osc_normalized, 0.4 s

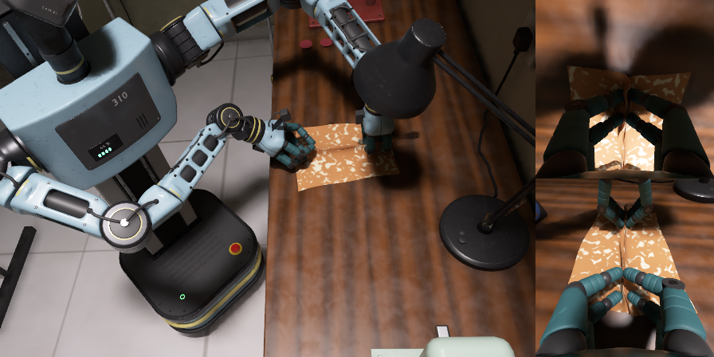R 354 319 25, 52 59 -62, 75 -66 0, 0, tips 19 -9 126, 19 6 125, -19 11 126, -19 -11 126. L 461 440 13, 0 0 -100, 75 -66 0, 0, tips 19 10 126, 19 -5 124, -19 -8 125, -19 8 125. Camera 846 -116 854, -49 31 -81, 68 72 -14

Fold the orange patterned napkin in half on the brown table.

[0.000, 0.000, 0.000, 0.000, 0.000, 0.000, 0.42, 0.000, -0.134, 0.048, 0.000, 0.194, 0.087, 0.000, 0.207, 0.081, 0.000, -0.204, 0.081, 0.000, 0.000, 0.000, 0.000, 0.000, 0.000, 1.00, 0.000, 0.072, 0.044, 0.000, -0.112, 0.069, 0.000, -0.111, 0.071, 0.000, 0.118, 0.071]
